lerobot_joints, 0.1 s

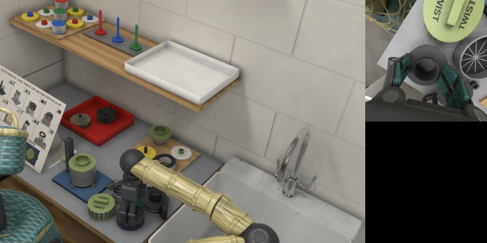R joints 121 64 79 142 -69 -90 -22, 441 -215 52, 0 -1 -100, 99 16 0, 74. Torso joints 398. Base. Camera -576 -673 1261, 78 23 -58, 35 -93 10
{"j1.pos": 120.6, "j2.pos": 63.9, "j3.pos": 78.7, "j4.pos": 142.2, "j5.pos": -69.1, "j6.pos": -90.0, "j7.pos": -22.4, "grip.pos": 66, "t1.pos": 398.4, "forward.pos": 0.0, "left.pos": 0.0, "turn_left.pos": 0.0}

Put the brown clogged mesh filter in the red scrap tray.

{"j1.pos": 121.0, "j2.pos": 63.8, "j3.pos": 78.8, "j4.pos": 142.1, "j5.pos": -68.6, "j6.pos": -90.2, "j7.pos": -22.4, "grip.pos": 66, "t1.pos": 398.6, "forward.pos": 0.1, "left.pos": 0.0, "turn_left.pos": 0.0}
